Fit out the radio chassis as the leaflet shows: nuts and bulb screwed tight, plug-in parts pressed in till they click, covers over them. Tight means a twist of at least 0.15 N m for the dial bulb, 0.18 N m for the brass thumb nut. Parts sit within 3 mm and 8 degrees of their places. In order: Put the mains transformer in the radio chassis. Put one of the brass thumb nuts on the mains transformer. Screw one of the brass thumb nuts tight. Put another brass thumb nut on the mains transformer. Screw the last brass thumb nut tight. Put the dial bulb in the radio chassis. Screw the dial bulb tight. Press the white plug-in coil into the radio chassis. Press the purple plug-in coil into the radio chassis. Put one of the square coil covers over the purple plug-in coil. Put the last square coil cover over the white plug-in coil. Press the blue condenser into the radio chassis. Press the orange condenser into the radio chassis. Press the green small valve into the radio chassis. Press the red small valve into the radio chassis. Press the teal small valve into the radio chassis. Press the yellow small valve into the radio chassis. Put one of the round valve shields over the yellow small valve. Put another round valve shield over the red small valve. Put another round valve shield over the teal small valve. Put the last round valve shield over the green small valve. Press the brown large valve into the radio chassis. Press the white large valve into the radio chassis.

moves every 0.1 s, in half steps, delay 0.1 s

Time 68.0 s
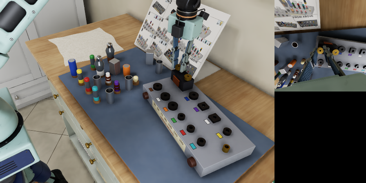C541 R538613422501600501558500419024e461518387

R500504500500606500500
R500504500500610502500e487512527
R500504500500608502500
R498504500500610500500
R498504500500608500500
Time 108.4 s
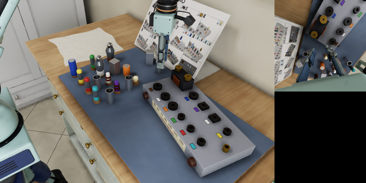C541 R519610426501600501481501402041e444510392

R466506506500464500500
R464506506500464502500
R464506506500464502500
R464506508500464500500
R466504508500464500500
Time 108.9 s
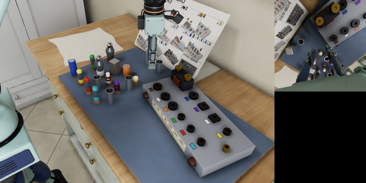C541 R510612428501600501512501401041e440505389

R464506508500462500500
R466506506498462500500
R466508506498464500500
R468512506500468500500
R472520505500474500500
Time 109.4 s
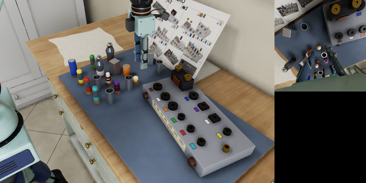C541 R501614430501600501545500411041e436502387

R480532503500480502500
R486542503500486502500
R494540500500492500500e503512516
R498528500
R498514502
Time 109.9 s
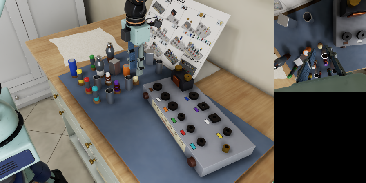C541 R498623430501600501555500417041e437504390

hold
hold
hold
R500508498
R500520498
R502536500
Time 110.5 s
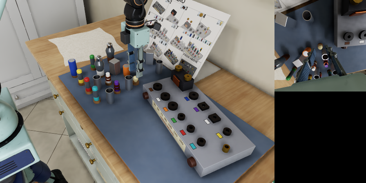C541 R497626430501600501555500417041e437505390

R502544502
R500534502
R498520500
hold
hold
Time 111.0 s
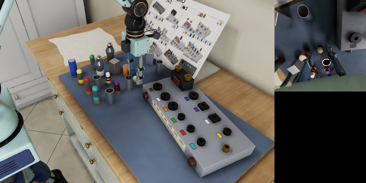C541 R498633430501600501555500417041e440508393

hold
R500500500500500500460
hold
hold
hold
hold
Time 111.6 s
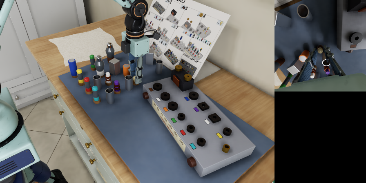C541 R498633430501600501555500417020e440508393

hold
hold
hold
R500482500
R502460498
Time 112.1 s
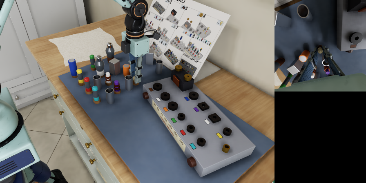C541 R498632430501600501555500417019e439507393

R507438490500496500500
R513428483500492502500
R526436465500484502500
R539454448500478500500
R550476433500472500500
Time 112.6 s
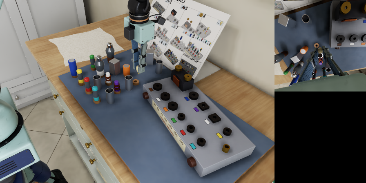C541 R504615421501600501566501425019e438501383

R558488421498466500500
R563494415498464500500
R563494415500462500500
R563494415500462500500
R563496413500464500500
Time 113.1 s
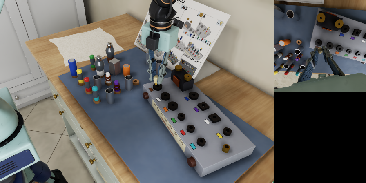C541 R521613397500600501588500452019e448500373

R563496415500464500500e535510474
R563496415498462498500
R562496417498462498500
R563496413500462498500
R563494413500464498500
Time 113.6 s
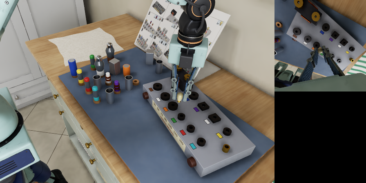C541 R539612374501600501599499486019e458504364

R563494415500464500500
R565494415500464500500
R565496415500462498500
R563496415500462498500
R558498419500466498500
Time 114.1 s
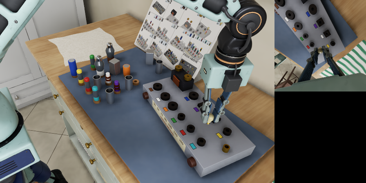C541 R554610352500600501598500518019e471512352

R548508432500472498500
R534518454500480498500
R517522479498490498500
R504518496
R498512502
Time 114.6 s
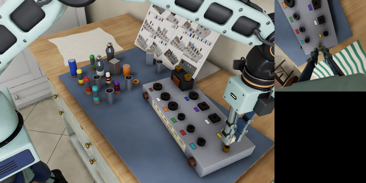C541 R562615342501600500594499533019e477519346

R500506500500500500500
hold
hold
hold
R500502500502500502500
R500506500
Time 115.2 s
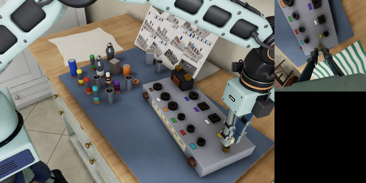C541 R562615342501600501594499533019e478520346

R500508500
R500506502
R500508500
R500510500
R500510500
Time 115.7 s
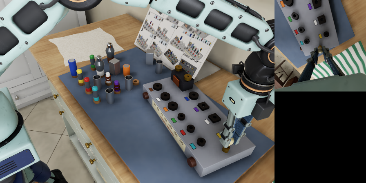C541 R562618342500600501594500533019e479521346

R500508500498500498500
R500506500
hold
hold
R500506500500544500500
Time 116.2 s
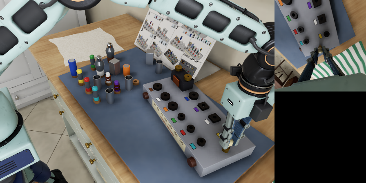C541 R562618342501600501594499533019e478520346

R500506500500590500500e503506526
R500506500500604500500
R500506500500606502500
R500506500500606502500
R500506500500608500500
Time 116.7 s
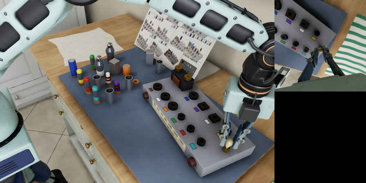C541 R562618342501600501583500445019e479522353

R500506500500608500500
R500506500500608502500
R500506500500608502500e504514530
R500506500500608502500
R500506500500608502500
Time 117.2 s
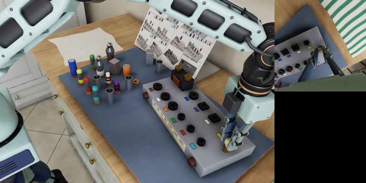C541 R562618342501600501497501400019e479524359

R500504500500606500500
R500504500500606500500
R500504502500606502500
R500504502500606500500
R500504502500608500500e503518526
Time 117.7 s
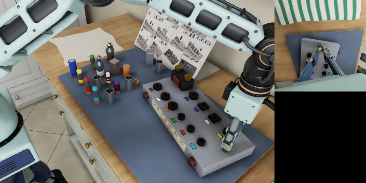C541 R562618342501600500415501448019e479527365

R500504500500610500500
R500504500500608500500
R500504500500608500500
R500504502500606500500
R500504502500608500500
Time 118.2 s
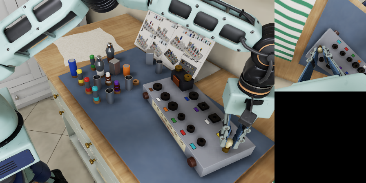C541 R562619342501600501411501545019e480531370

R500502502500606500500e505520520
R502502502500606502500
R500502502500606500500
R500502500500606500500
R502500500500600500500
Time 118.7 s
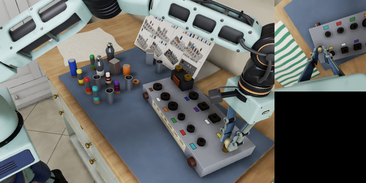C541 R562619342501600500480500598019e481536375

R502500500500562500500e503516510
R500500500500520500500
R500500502500504500500
hold
hold
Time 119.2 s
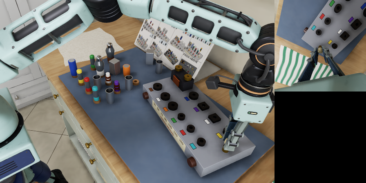C541 R562619342501600500519500598019e481538376

R502500500500500500515
hold
hold
hold
R498500500502492500500
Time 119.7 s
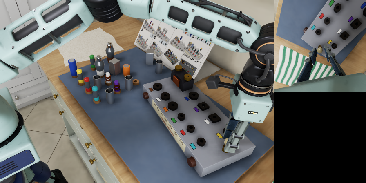C541 R562619342501600500518500598034e481538376

R498500500500454500500
R500500498500414500500
R500500500500396500500
R500500500500392500500
R500500500500394500500e499488488
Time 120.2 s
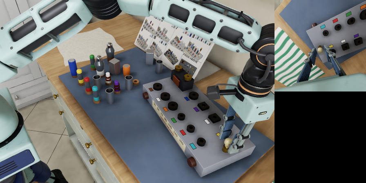C541 R562619342501600501456500590034e481534372

R500500500500394500500
R500500500500392500500
R500498500500392500500
R500500500500394500500
R500500500500392500500
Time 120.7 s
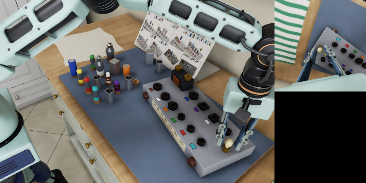C541 R562619342501600500400501509034e480529368

R500500500500392500500e499488484
R500500500502392500500
R500500500502392500500
R500500498500394500500
R500500500500392500500
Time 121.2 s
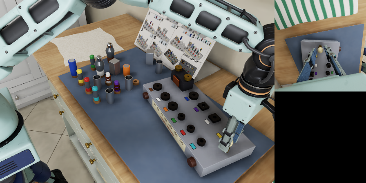C541 R562619342501600501440501420034e479526362

R500500502500392500500e499490482
R500498500500392500500
R500500498500394500500
R500500500500394500500
R500500500502394500500
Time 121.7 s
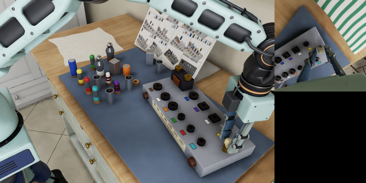C541 R562619342500600500537500407034e479523356

R500500500502392500500
R500500500500394498500e497492482
R500500502500392498500
R500500500500394500500
R500500498500392500500
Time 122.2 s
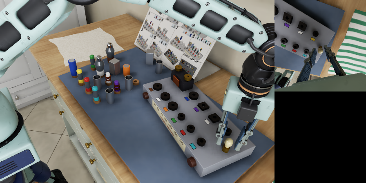C541 R562619342501600500600499493034e478521350

R500500500500396500500
R500500502500418500500
R500500500500442500500
R500500498500470500500
R500500498500492500500
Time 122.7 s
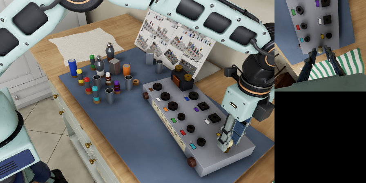C541 R562619342501600500583499555034e478521345

R500500500
R500500502500500500466
hold
R500500500
hold
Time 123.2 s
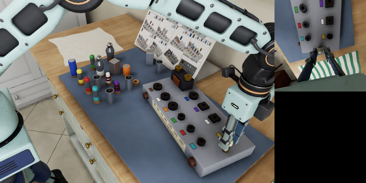C541 R562619342501600500582499557020e478521345

hold
hold
R500500500500508500500
R500500500500544500500
R500500500500582500500e501502524
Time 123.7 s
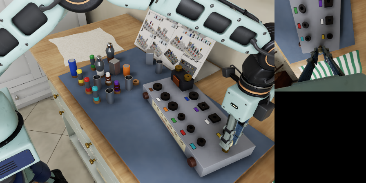C541 R562619342501600500589499545019e478521346

R500500500500600500500
R500500500500604500500
R500500500500604500500
R500500500500602502500
R500500500500604502500
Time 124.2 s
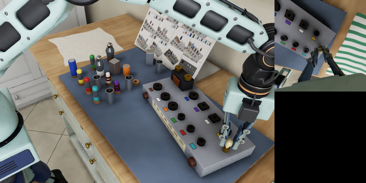C541 R562619342501600501587500451019e479522352

R500500500500602500500
R500500500500602500500e503510528
R500500500500604502500
R500500500500602502500
R500500500500602500500
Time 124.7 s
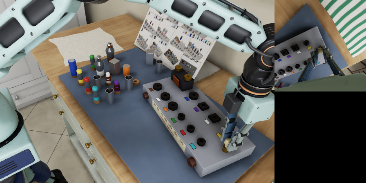C541 R562619342501600501508501400019e479524359

R500500500500604500500
R500500500500602500500
R500500502500602500500
R500500502500604500500
R500500502500602500500e505518524
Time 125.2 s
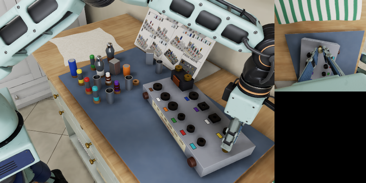C541 R562619342501600500421501438019e479527364

R500500502500602500500
R500500502500602500500
R500500502500602500500
R500500502500602500500
R500500502500602500500
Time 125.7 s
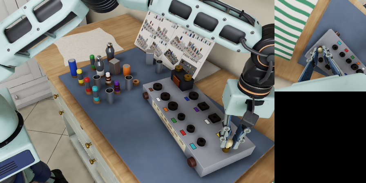C541 R562619341501600500405501530019e480531370

R500500502500604500500e505518518
R500500502500602500500
R502500502500604500500
R502500502500602500500
R502500502500602500500e503520516
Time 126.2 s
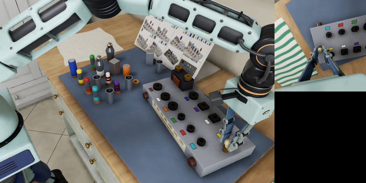C541 R562619342501600500482500598019e481535374

R502500502500598500500
R502500500500558500500
hold
R502500500500502500500
hold
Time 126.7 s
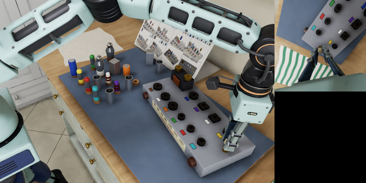C541 R562619342500600500519500598019e481538376

R502500500500500500515
hold
hold
hold
R498500498500492500500
R498500500500454500500
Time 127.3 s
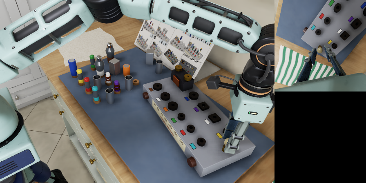C541 R562619342500600500516500599034e481538376

R500500500502414500500
R500500500502396500500e499486488
R500500498500394498500
R500500500500394498500
R500498500500394500500
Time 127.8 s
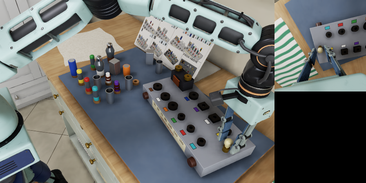C541 R562619342501600501438500579034e481533372

R500500500500392500500
R500500500500394500500
R500500500500394500500e499490486
R500498500500392500500
R500500500500394500500
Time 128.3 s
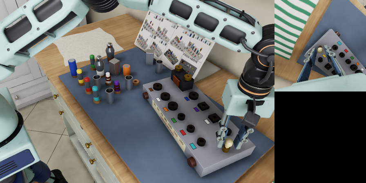C541 R562619342500600500402501478034e480529367

R500500500500394500500
R500500500500392500500
R500500500500392500500
R500500498500394500500
R500500500502394500500e499492482
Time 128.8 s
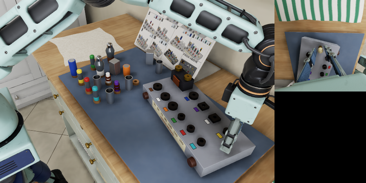C541 R562619342501600500467500406034e479525361

R500500502502392500500
R500500500500392500500
R500500498500392500500
R500500500500392500500
R500500500500392500500
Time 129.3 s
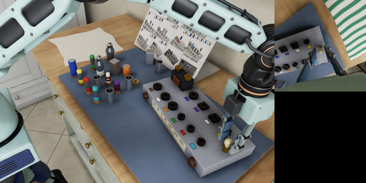C541 R562619342500600500563500422034e479523355

R500498500500392500500
R500500500500392500500
R500500500500394500500
R500500500502392500500e499496480
R500500500502396500500
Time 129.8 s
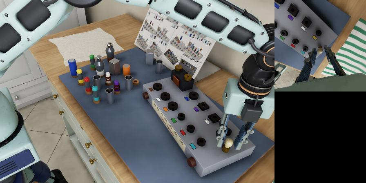C541 R562619342500600500599500513034e479521349

R500500500500416500500
R500500500500444498500
R500500500500472498500
R500500500500490500500
R500500502
